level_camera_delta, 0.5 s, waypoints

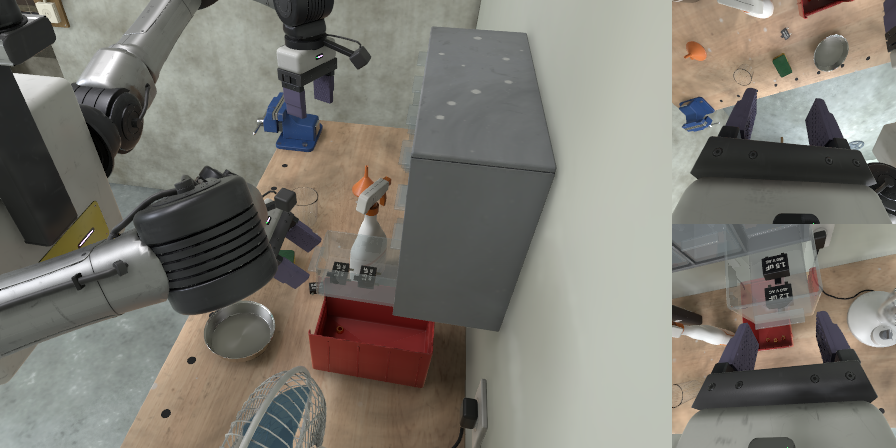R -54 576 560, 78 61 -16, -20 -1 -98, 72. L -47 425 803, 3 100 -5, -63 -2 -78, 62. Camera 908, 0 67 75, 100 0 0

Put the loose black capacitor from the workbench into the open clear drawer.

R467414391503500516500 L483664498495549497500
